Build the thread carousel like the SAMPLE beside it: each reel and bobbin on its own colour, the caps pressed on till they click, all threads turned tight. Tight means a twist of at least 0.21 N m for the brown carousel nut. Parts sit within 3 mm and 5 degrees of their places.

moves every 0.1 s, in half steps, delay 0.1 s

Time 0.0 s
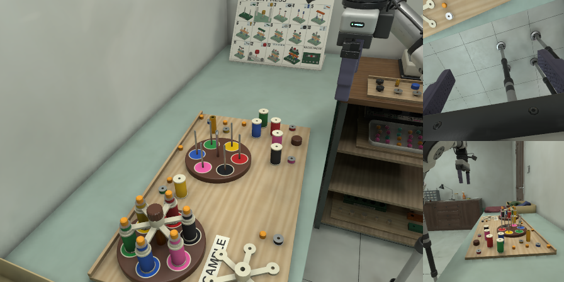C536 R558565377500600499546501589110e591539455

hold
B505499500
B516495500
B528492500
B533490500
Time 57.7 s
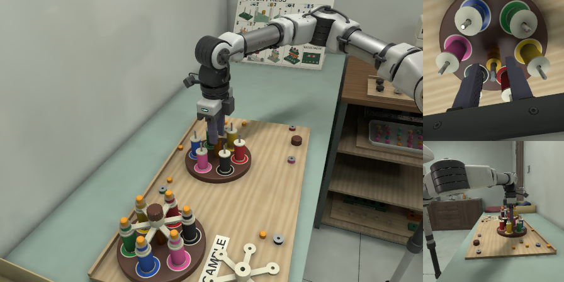C536 R500621421500600499546501589032e576568471

R505464442
R508488415
R511498396
R511502388
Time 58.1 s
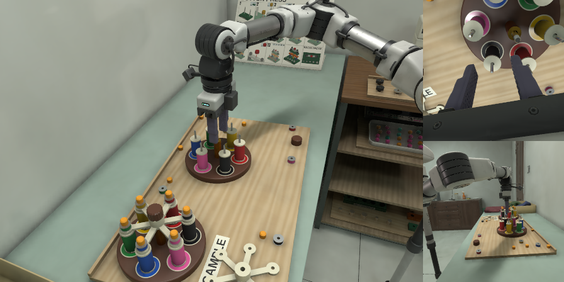C536 R502614407500600499546501589045e572562467

R511502386
R511500386
R511500384
R511500384
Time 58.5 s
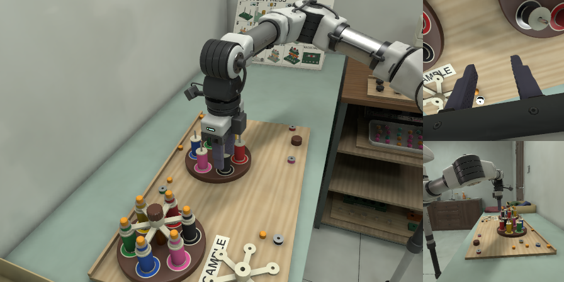C536 R504614383500600500546500589045e561560457

R509500386
R511500386
R511506386
R510522390
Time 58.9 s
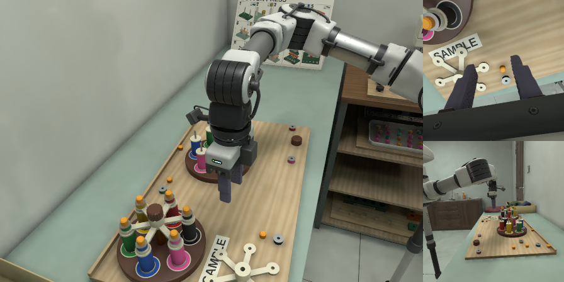C536 R507614359500600500546500589045e549558442

R507542399
R508564411
R506574426498500502500
R503560453
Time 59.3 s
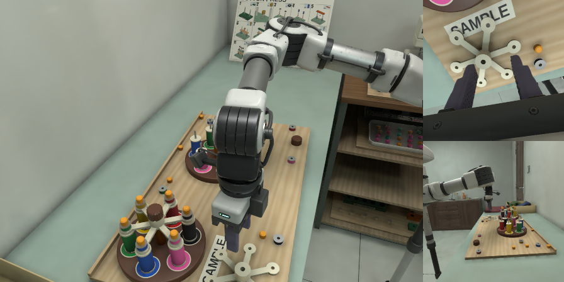C536 R509625339500600500546500589045e540562425

R502538477
R501518494
hold
R500500500
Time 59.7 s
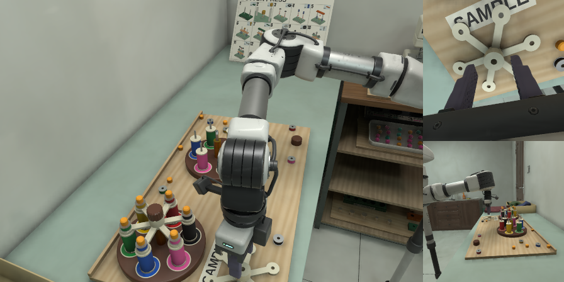C536 R509632334499600500546500589045e537566420

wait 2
R502506500
R504516499
R504532499
R504542499
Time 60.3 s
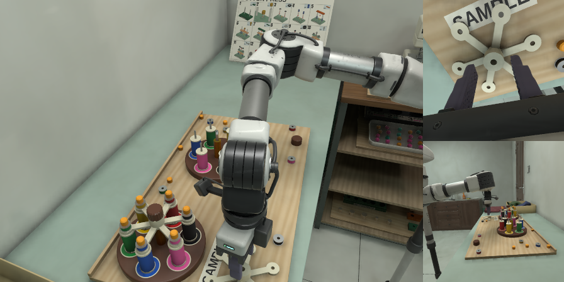C536 R510633334499600499546501589045e537567420

R502536500
R500522500
R500510500
hold
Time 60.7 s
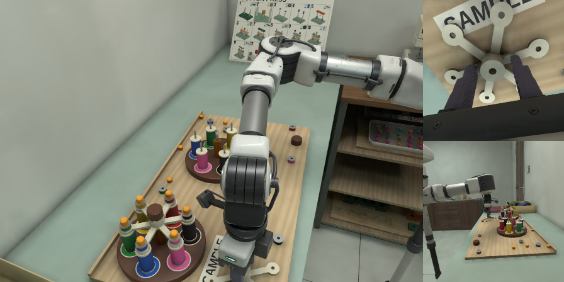C536 R510640334499600500546501589045e537570420

hold
R500498500500500498460
R500500500500500498460
R500500500500500500460
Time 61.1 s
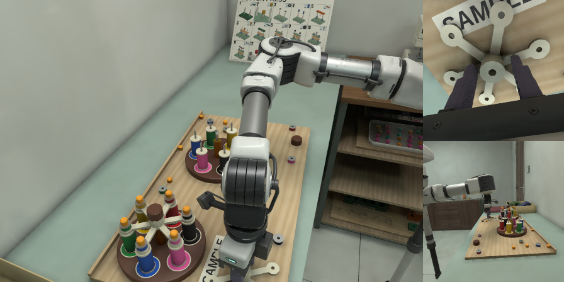C536 R510641334500600499546501589045e537570420

hold
R500500500500500500465
hold
hold
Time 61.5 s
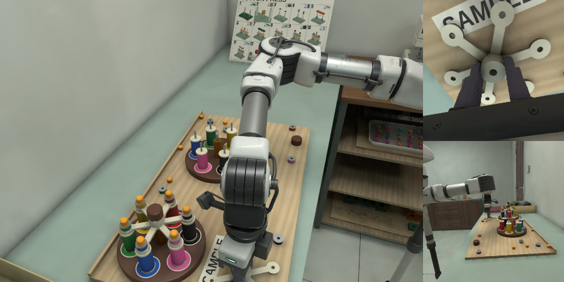C536 R510641334500600499546501589028e537570420

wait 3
R500484500
R498464502
R498434513500504500500
R497414527500506500500
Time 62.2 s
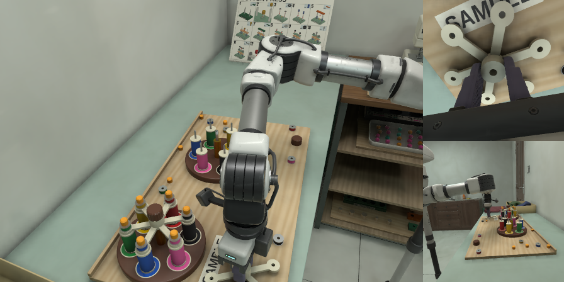C536 R510637334500600499546500589028e537569420

R495408550500508500500
R494416566500510500500
R493428581500512500500
R492442589502512500500
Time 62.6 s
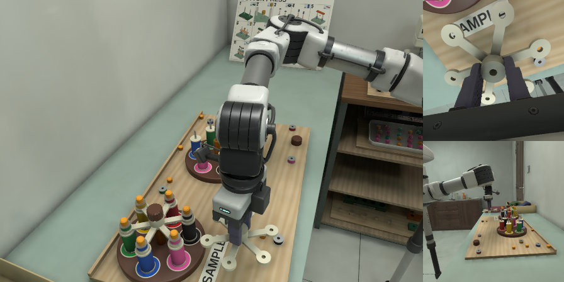C536 R509619343500600499551501586028e542560428

R490466598502512500500
R489486604502512500500
R490498608500514498500
R488500610500514498500
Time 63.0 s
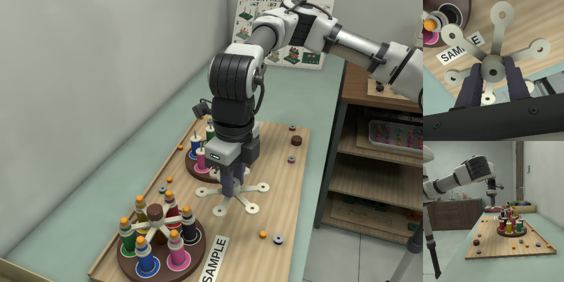C536 R507611363499600500558501581028e550556443

R488500610500514500500
R488500608500514500500
R490500608502514500500
R488500608502514500500
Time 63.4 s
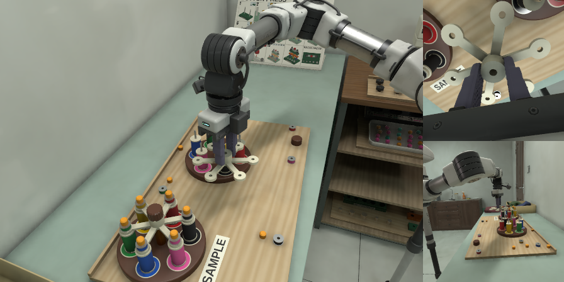C536 R504611386500600499566501575028e562557457

R488500608500514500500
R487500606500514500500
R490502596500512500500
R493504581502512500500
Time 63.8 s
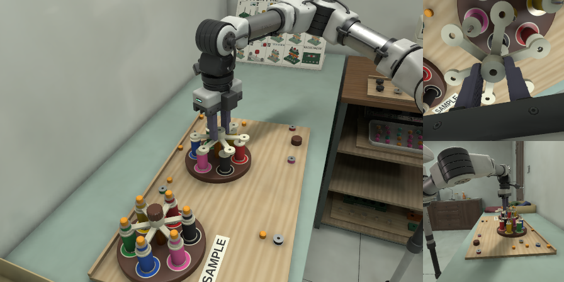C536 R502611409500600499574501568028e572559466

R495506550502508500500
R496506523500506500500
R499504506
R500502502
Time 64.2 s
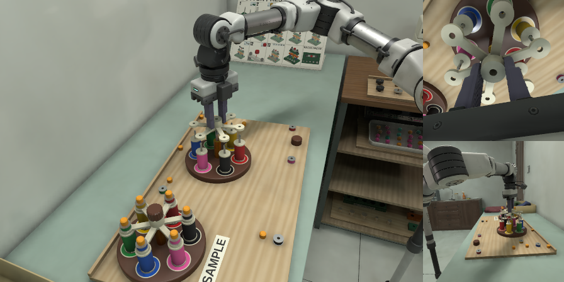C536 R500612421500600499578501563028e577560470

hold
hold
R500502498
R500506498
R502510500
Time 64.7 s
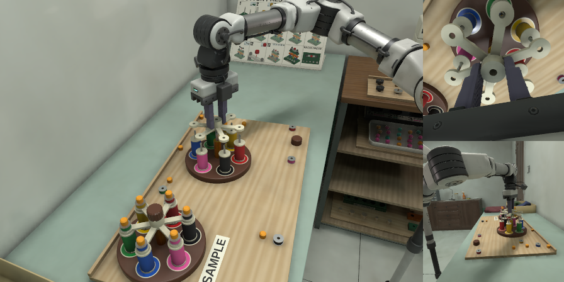C536 R500613421500600499578501562028e577560470

R502514500
R500518500
R498518500
R500518500
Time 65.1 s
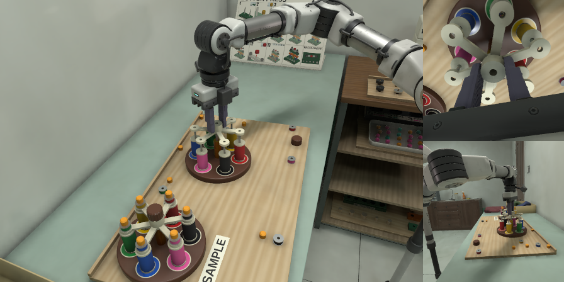C536 R501616421500600499578501562028e577562470

R500518500
R500522500
R500524500
R500520500
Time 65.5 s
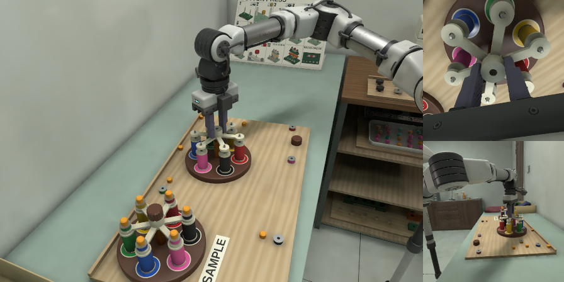C536 R501620421500600499578501562028e577564470

R500514500500500500514
hold
R500502500
hold
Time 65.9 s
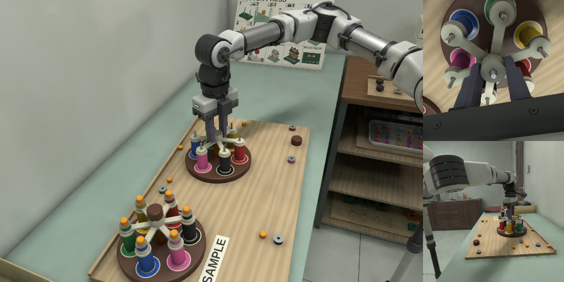C536 R501623421500600499578501562037e576565471

hold
hold
R500486500
R502470502500500500495
R504456511
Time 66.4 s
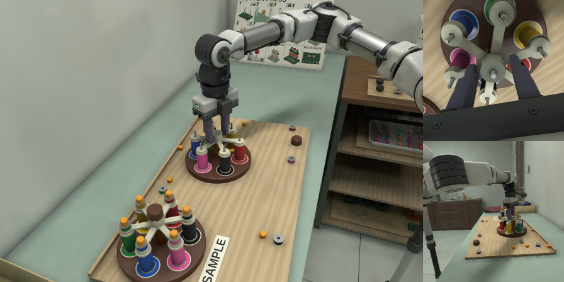C536 R501622421500600499578501562042e576565471

R505454528
R510468555
R517490580
R520512594
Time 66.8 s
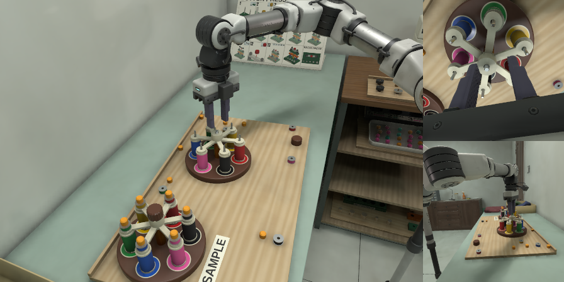C536 R502614427500600499578501562037e580561472

R520528596
R517546588
R515562581502500500500
R512576565
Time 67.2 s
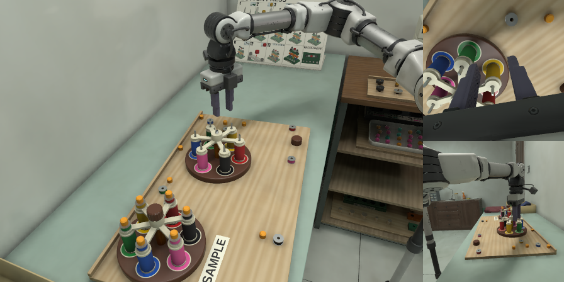C536 R506619446500600499578501562037e591565478

R510576551
R506556529
R502532512
R500514500
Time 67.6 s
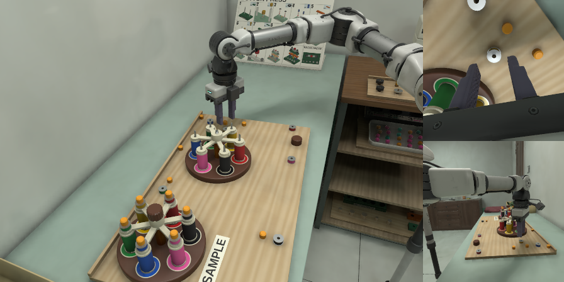C536 R508633457500600499578500562037e595573480

R500506500
hold
hold
hold
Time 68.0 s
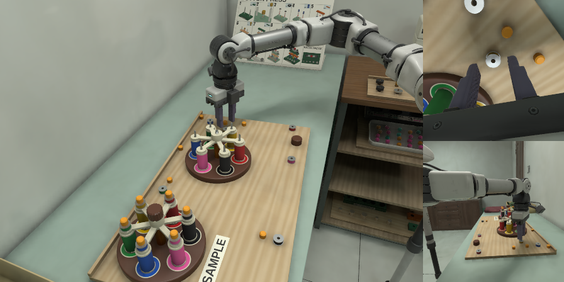C536 R508635457500600500578500562037e595573481

R500504498
R500512498
R500524498
R500532500
R500528500
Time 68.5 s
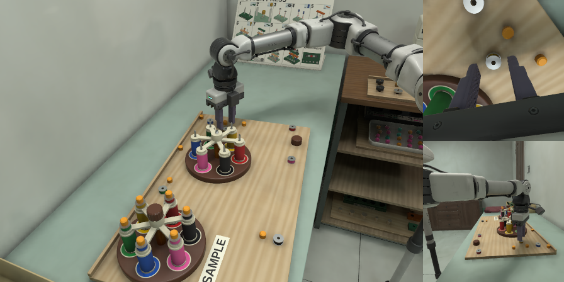C536 R508638457500600500578500562037e595575481

R500518500
hold
hold
R500500500500500500463
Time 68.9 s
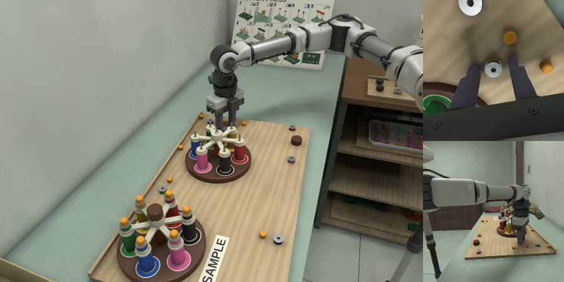C536 R508642457500600500578500562037e595577481

hold
hold
hold
hold
hold
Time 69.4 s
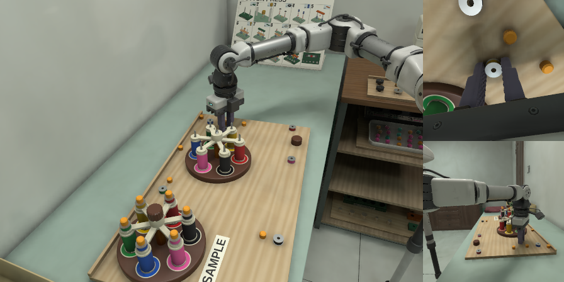C536 R508642457500600500578500562020e595577481

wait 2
R500488500
R500472498e500496500
R502444489e504478499
R504422477e499462496
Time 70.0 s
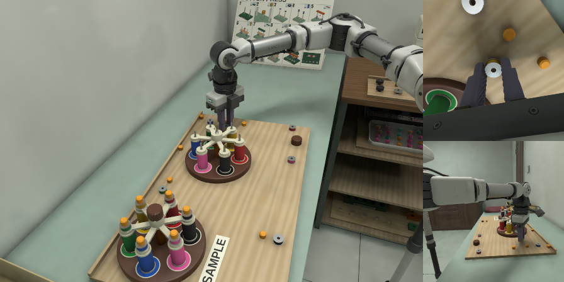C536 R508638457500600500578500562020e595576481

R504414458
R505420442
R507432429
R510442423
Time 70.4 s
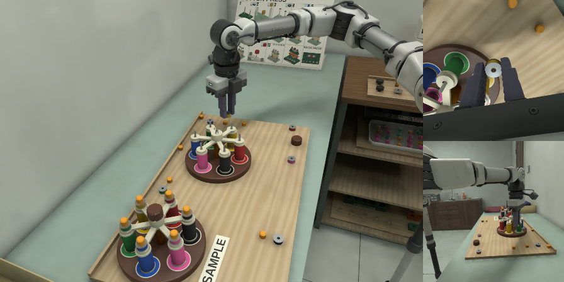C536 R509621447500600500578500562020e594568479

R509466427
R509488437
R505502460
R503506481
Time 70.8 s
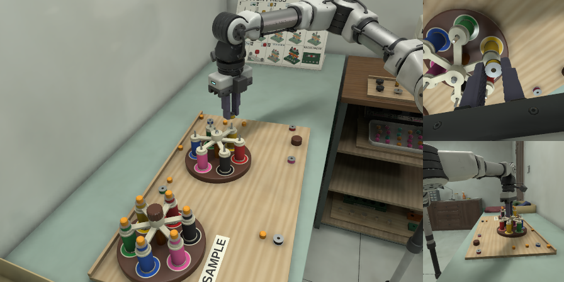C536 R511615433500600500578500562020e590562477

hold
R500504498
hold
R500500500
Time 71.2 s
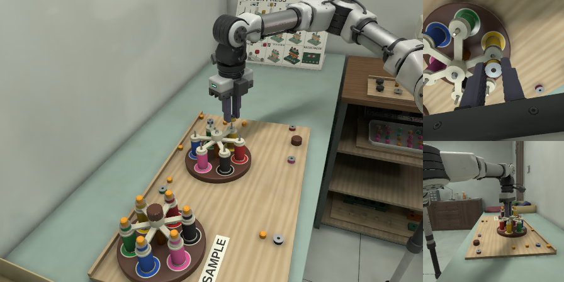C536 R511616432500600500578500562020e589563477

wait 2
R500502500
R498506500
R498512500
R498516502
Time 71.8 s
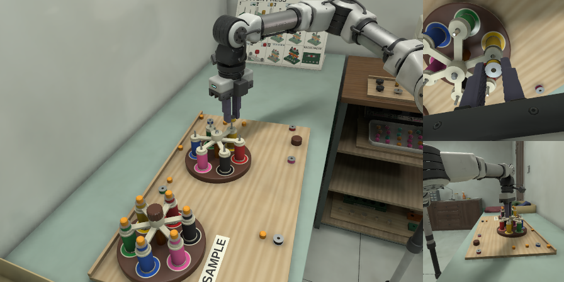C536 R511616432500600500578500562020e589563477

R500518502
R500516500
R500518500
R500518500
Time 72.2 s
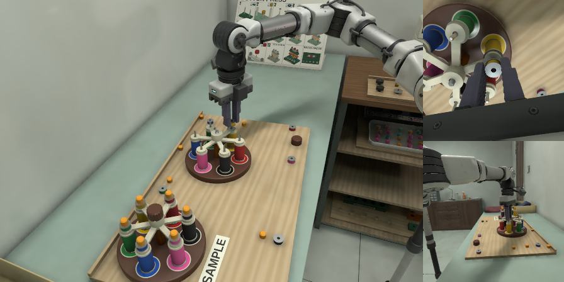C536 R511619432500600500578500562020e589565477

R500516500
R500510500500500500514
hold
hold
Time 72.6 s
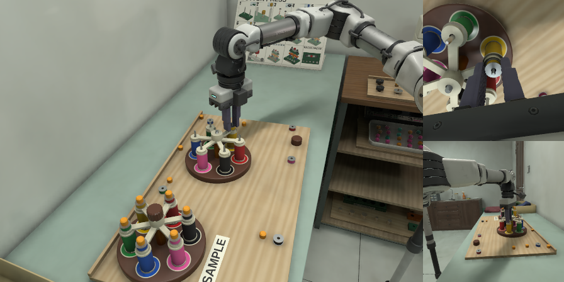C536 R511623432500600500578500562020e589566477

hold
hold
hold
R500486500
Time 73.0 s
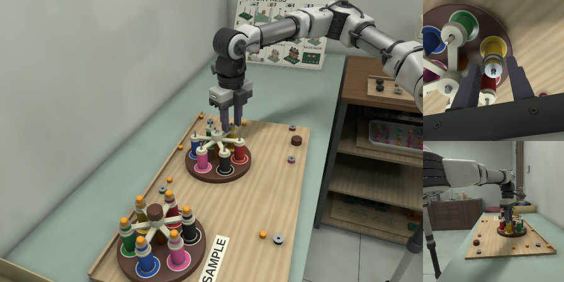C536 R511623432500600500578500562034e589566477

R502472500500500500503
R513464495
R530468488
R557480477
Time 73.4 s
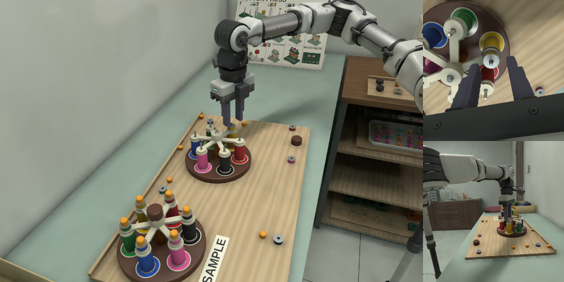C536 R513617431500600500578500562034e590564477

R582494468
R595508464
R598520461
R593540464
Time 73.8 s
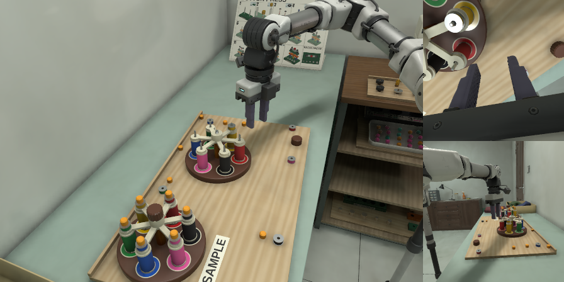C536 R529616425499600500578501562037e600562480

R584558468
R574572472
R563574476
R540556484500500498500
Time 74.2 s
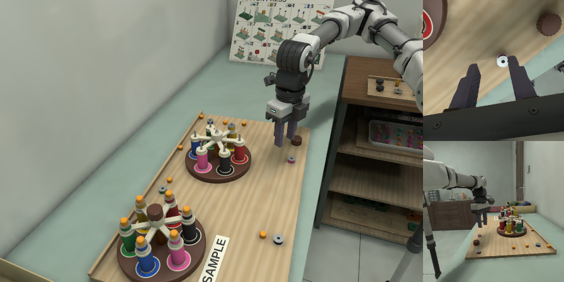C536 R546629418499600500578501563037e609566483

R519534492
R508516499
R502506500
R500502500
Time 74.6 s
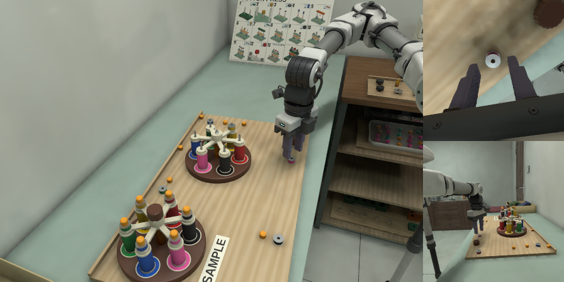C536 R550635417500600500578500562037e611570484

hold
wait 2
R500504500
R500512500
R500522500
